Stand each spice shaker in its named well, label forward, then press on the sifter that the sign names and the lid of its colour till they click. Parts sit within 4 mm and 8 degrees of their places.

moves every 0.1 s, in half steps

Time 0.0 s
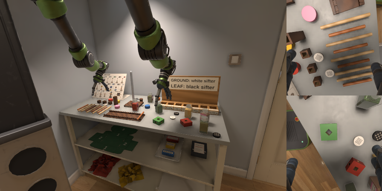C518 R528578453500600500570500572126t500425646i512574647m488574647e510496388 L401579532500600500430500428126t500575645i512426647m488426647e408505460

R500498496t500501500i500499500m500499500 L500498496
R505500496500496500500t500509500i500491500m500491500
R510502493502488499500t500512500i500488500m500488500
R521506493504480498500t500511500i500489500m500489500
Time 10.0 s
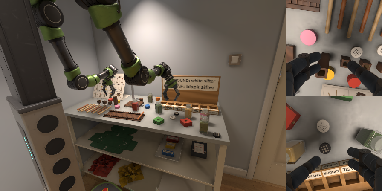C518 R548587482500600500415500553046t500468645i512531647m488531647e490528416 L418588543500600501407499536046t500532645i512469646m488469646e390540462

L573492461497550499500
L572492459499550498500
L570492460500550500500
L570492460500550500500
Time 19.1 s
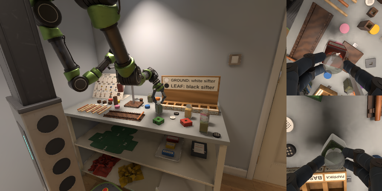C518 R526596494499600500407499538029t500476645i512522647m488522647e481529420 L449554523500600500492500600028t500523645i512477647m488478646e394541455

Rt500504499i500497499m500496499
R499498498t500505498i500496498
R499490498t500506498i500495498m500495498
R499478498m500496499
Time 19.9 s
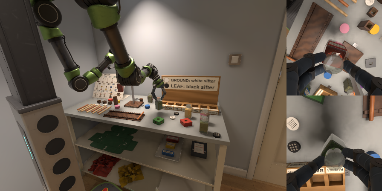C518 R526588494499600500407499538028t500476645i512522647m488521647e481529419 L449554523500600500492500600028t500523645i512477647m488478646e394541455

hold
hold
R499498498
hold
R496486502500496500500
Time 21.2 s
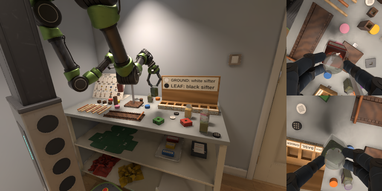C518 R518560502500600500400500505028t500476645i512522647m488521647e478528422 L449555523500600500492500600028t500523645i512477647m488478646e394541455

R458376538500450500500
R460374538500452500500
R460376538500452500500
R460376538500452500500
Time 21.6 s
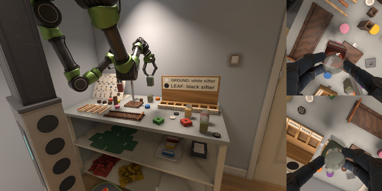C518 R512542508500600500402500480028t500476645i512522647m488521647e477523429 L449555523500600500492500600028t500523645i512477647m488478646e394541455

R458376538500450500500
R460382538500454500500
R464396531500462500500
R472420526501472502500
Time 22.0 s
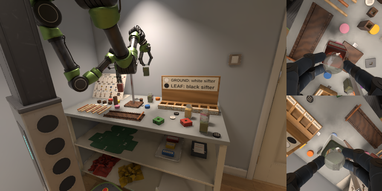C518 R505520515500600500412500452028t500476645i512522647m488521647e476515438 L449555523500600500492500600028t500523645i512477647m488478646e394541455

R479448516503482501500
R487474510501490502500
R493492503500494500500
R496500502
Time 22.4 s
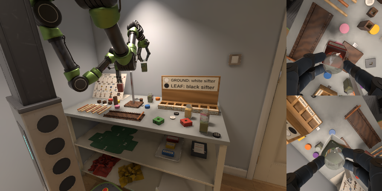C518 R502514518500600500417500445028t500476645i512522647m488521647e476512442 L449555523500600500492500600028t500523645i512477647m488478646e394541455

R497504499
hold
hold
hold
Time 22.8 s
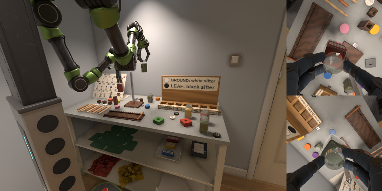C518 R502515519500600500417500444028t500476645i512522647m488521647e476512441 L449555523500600500492500600028t500523645i512477647m488478646e394541455

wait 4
R500496496
hold
hold
R500498496 B500498500
B499495501
B499491503
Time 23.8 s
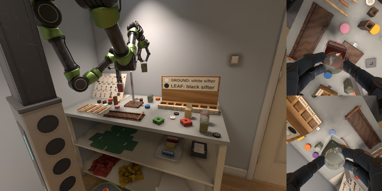C518 R502515518500600500417500444028t500476645i512522647m488521647e476512441 L449555522500600499491501600028t500523645i512477647m488478646e394541455

B499487504
B499482506
B499477507
B499472509
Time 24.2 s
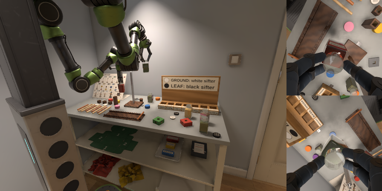C518 R506515514500600500418500443028t500476645i512522647m488521647e481512437 L452555518500600500490500599028t500523645i512477647m488478646e398541450

B498468510
B498464511
B498460512
B498456514
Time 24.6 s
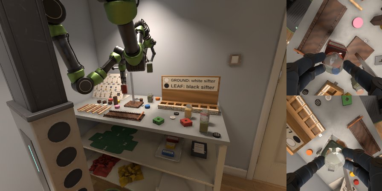C518 R513515507500600500420500440028t500476645i512522647m488521647e490512430 L460554509500600500486500599028t500523645i512477647m488478646e407541440

B497452515
B497448516
B497444517
B497441518
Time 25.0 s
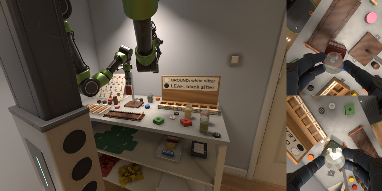C518 R524515497500600500423500436028t500476645i512522647m488521647e504512419 L470555497500600500482500598028t500523645i512477647m488478646e421541426

B497438519
B497435520
B497432521
B497430522
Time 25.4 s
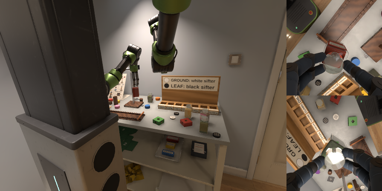C518 R538515486500600500427500432028t500476645i512522647m488521647e522512407 L485555482500600500476500597028t500523645i512477647m488478646e439541409

B497428523
B496426523
B496424523
B497423524
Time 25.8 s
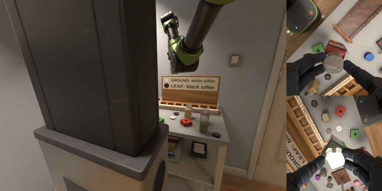C518 R554515474500600500431500427028t500476645i512522647m488521647e543512395 L501555467500600500470500595028t500523645i512477647m488478646e460541391

B497422525
B497421525
B496420524
B497420524
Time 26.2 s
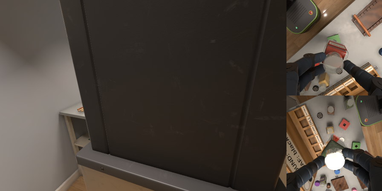C518 R573515463500600500437500423028t500476645i512522647m488521647e567512383 L521555452500600500463500593028t500523645i512477647m488478646e485541373

B496421525
B497421525
B496421525
B497422524
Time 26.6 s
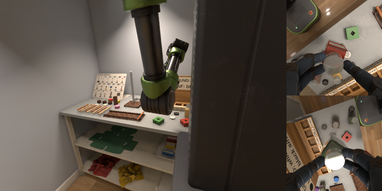C518 R592515453500600500442500418028t500476645i512522647m488521647e592512373 L541554438500600500457500590028t500523645i512477647m488478646e510541357

B497424524
B497425523
B496427523
B496429522
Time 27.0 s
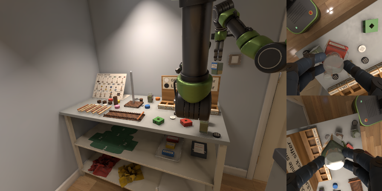C518 R611515445500600500448500415028t500476645i512522647m488521647e616512365 L560555427500600500451500587028t500523645i512477647m488478646e536541344

B497431521
B497433520
B497436520
B497440519
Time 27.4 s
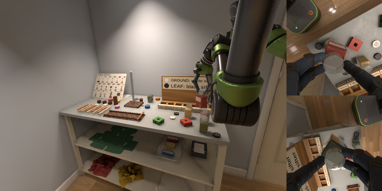C518 R628515439500600500453500412028t500476645i512522647m488521647e638512359 L579554418500600500446500584028t500523645i512477647m488478646e559541333

B497443518
B497446517
B498449516
B498454514
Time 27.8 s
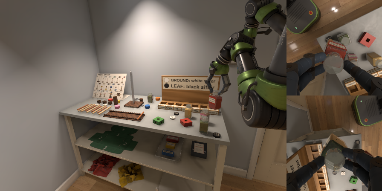C518 R642515434500600500457500410028t500476645i512522647m488521647e657512355 L593554411500600500442500581028t500523645i512477647m488478646e579541326

B498458513
B498462512
B498465511
B498470509
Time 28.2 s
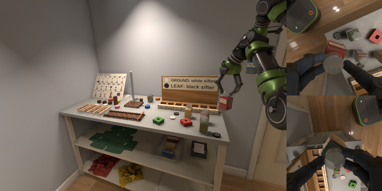C518 R651515432500600500460500408028t500476645i512522647m488521647e670512353 L603554408500600500439500580028t500523645i512477647m488478646e593541321

B498475508
B499480507
B499484505
B499488503
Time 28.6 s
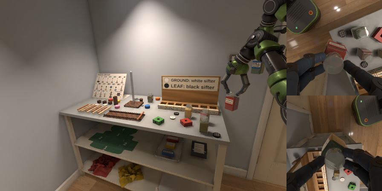C518 R657515431500600500462500408028t500476645i512522647m488521647e677512352 L610554405500600500438500578028t500523645i512477647m488478646e601541318

B499493502
B501497502
B505497504
B510492508
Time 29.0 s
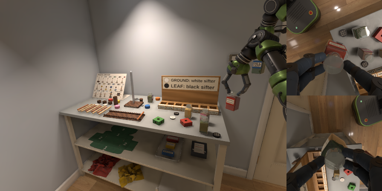C518 R657515431500600500463500407028t500476645i512522647m488521647e679512353 L610554405500600500437500578028t500523645i512477647m488478646e603541318

B516486514
B523480520
B529476525
B535471529
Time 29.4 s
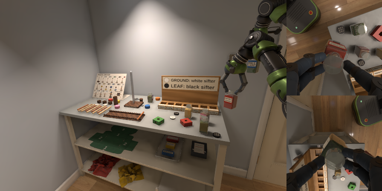C518 R657515441500600500468500405028t500476645i512522647m488521647e683512362 L612554412500600500433500574028t500523645i512477647m488478646e609541324

B540468533
B544464537
B548462541
B552459544
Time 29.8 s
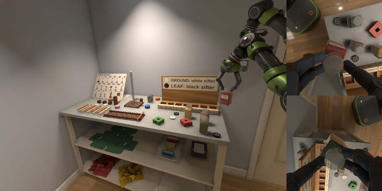C518 R654515458500600500479500402028t500476645i512522647m488521647e689512381 L613554424500600500425500566028t500523645i512477647m488478646e619541336

Li500506498 B555457547
B557455548
B559453549
B560453550
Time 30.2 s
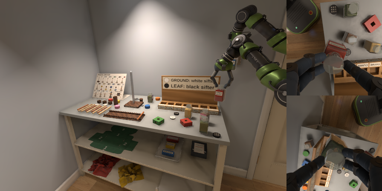C518 R650515479500600500492500400028t500476645i512522647m488521647e693512407 L613554440500600500417500555028t500523645i512478646m488478646e631541353

B560453550
B559454550
B558454549
B556456547
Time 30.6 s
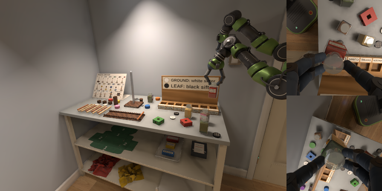C518 R641515500500600500507500400028t500476645i512522647m488521647e695512435 L611554456500600500410500543028t500523645i512478646m488478646e640541372

B553458544
B549461541
Rt500505499i500494498 B545464538
B540467535
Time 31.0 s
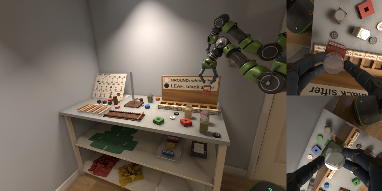C518 R632515516500600500518500402028t500476645i512522647m488521647e693512459 L607555469500600500405500532028t500523645i512478646m488478646e646541389

B535471531
B530475526
B525480520
B518485515
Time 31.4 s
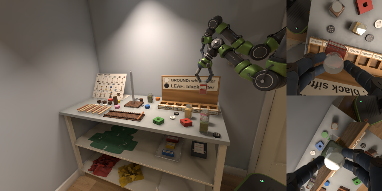C518 R626515525500600500525500403028t500476645i512521647m488521647e690512473 L604555476500600500403500525028t500523645i512478646m488478646e649541401

B512490510
B505495505
hold
hold
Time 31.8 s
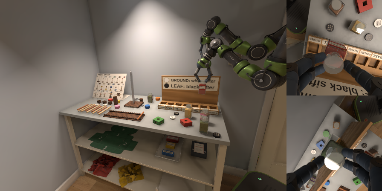C518 R625515526500600500526500403028t500476645i512521647m488521647e689512477 L603554477500600500403500524028t500523645i512478646m488478646e650541404

hold
hold
hold
hold
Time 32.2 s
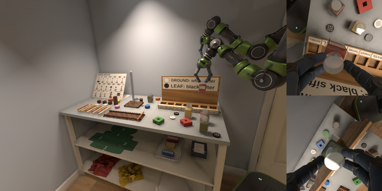C518 R624515526500600500526500403028t500476645i512521647m488521647e689512477 L603555477500600500403500524028t500523645i512478646m488478646e650541404

hold
hold
hold
hold
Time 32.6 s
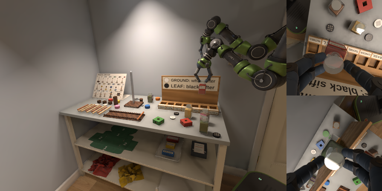C518 R625515526500600500526500403028t500476645i512521647m488521647e689512477 L603554477500600500403500524028t500523645i512478646m488478646e650541404

hold
hold
R492488482500496500500 L481496502
R480478461500492500500 L455498502500498500500
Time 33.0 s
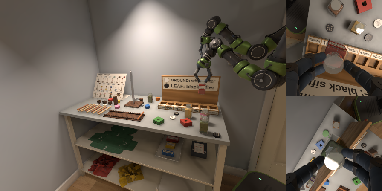C518 R624514525500600500527500404028t500476645i512521646m488521647e689512477 L602554478500600500403500524028t500523645i512478646m488478646e650541404

R461472432500486500500 L424504505500494500500
R448476413500482500500 L400514507500492500500
R442486408500480500500 L382522511501490502500
R446496412500482500500 L371528511501490502500
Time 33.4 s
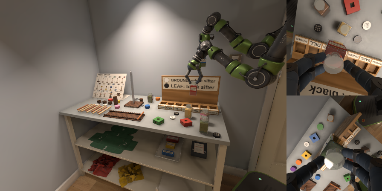C518 R615511512500600500536500407028t500476645i512521646m488521647e685510471 L585557479501600500402501519028t500523645i512478646m488478646e644539409

R464506437501486502500 L368532513501490502500
R481514462 L368534513501490502500
R495518485 L372538513501490502500
R501516493498498501500 L380538511501490502500
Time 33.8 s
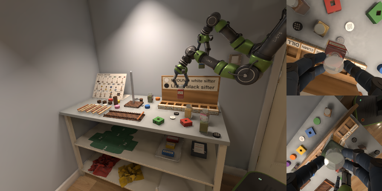C518 R611514506500600500541500409028t500476645i512521646m488521647e683511467 L563564481501600500401501514028t500523645i512478646m488478646e634535415

R503510497 L407538508501492502500
R503504497500498500500 L436534504501494502500
L468528501
L487522499
